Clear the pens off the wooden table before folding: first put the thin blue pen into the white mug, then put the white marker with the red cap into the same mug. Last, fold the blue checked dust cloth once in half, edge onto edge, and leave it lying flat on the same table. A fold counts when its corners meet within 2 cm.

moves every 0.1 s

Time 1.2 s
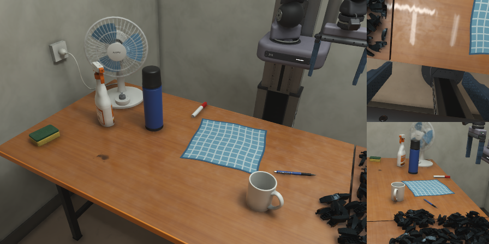C534 R627611477500600501412499548128e614505544

R500500500500500500497
R499502499501498501500
R498505496501494501493
R496510492503489503500
R493515487504483504489
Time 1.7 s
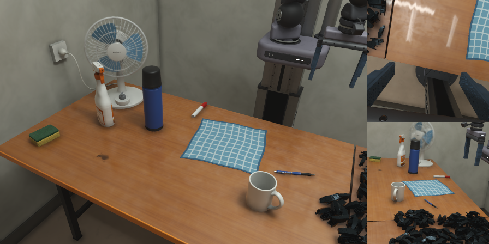C534 R625614475496600504407495537107e615506539

R492521483505477505500
R490525480506473506490
R489526478507471506500
R489526477507470506489
R488526477507470505500
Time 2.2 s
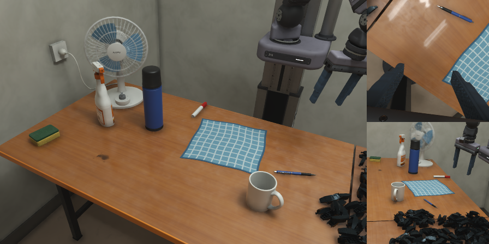C534 R620628463482598511403484483086e619516520

R489527477508470505489
R489527477508471505500
R489526477508471504490
R489526476508471504500
R489526476508471504489
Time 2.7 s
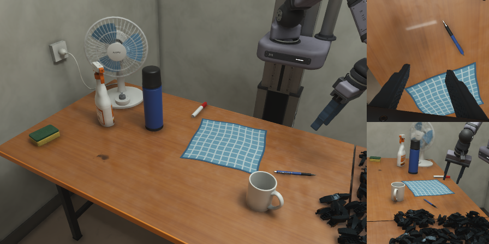C534 R614643450467593513429485432054e623531504

R489526476508471504500
R489526476509472504490
R490526476509473505500
R490526477508474505495
R491527480507477504500
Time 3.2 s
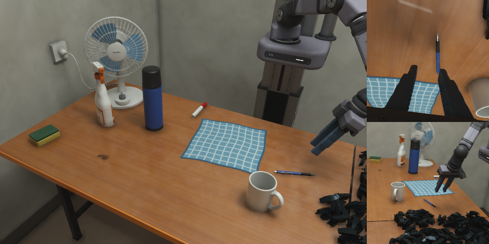C534 R608657437454588509473496404039e626550494

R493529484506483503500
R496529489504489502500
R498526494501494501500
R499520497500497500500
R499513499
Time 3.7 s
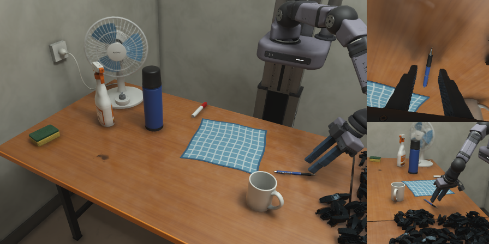C534 R606671433450587507488501401039e627565490

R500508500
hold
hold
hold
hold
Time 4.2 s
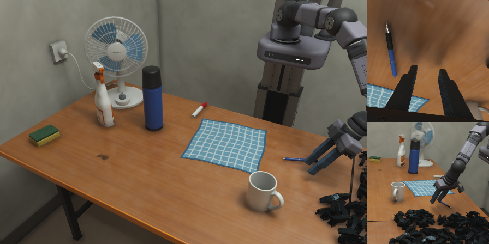C534 R606672433450587506488500401039e627566489

R504500505
R508501512
R514501520
R518501525
R516501522
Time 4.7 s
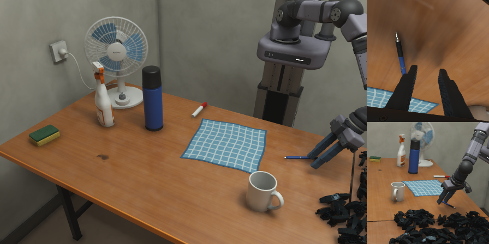C534 R613672442450587506488500401039e631560492

R511501515
R505501507
R502500502
hold
hold
R503500504500499500500
